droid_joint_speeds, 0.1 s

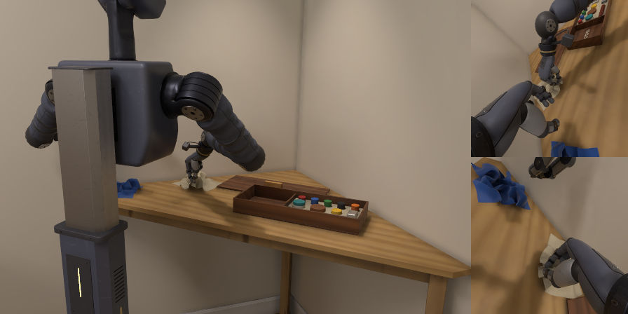R joints 48 12 -63 79 53 -58 -10, 547 64 51, 0 0 -100, 46 89 0, 0, tips 15 40 123, 17 55 124, 7 45 63, -10 43 56, -22 42 51. L joints 25 53 -28 126 61 -73 3, 447 193 171, 0 0 -100, -71 70 0, 34, tips 15 -22 124, 24 -72 125, 6 -72 125, -10 -40 66, -21 -39 60. Torso joints 747. Base. Camera -895 -743 550, 89 38 -24, 40 -92 1

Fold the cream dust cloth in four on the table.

[0.00, 0.00, 0.00, 0.00, 0.00, 0.00, 0.00, 1.00, 0.000, 0.000, 0.000, 0.000, 0.000, 0.000, 0.000, 0.000, 0.000, 0.000, 0.000, 0.000, 0.000, 0.000, 0.000, 0.00, 0.00, 0.00, 0.00, 0.00, 0.00, 0.00, 0.64, 0.000, 0.000, 0.000, 0.000, 0.000, 0.000, 0.000, 0.000, 0.000, 0.000, 0.000, 0.000, 0.000, 0.000, 0.000, 0.000, 0.000, 0.000, 0.00]
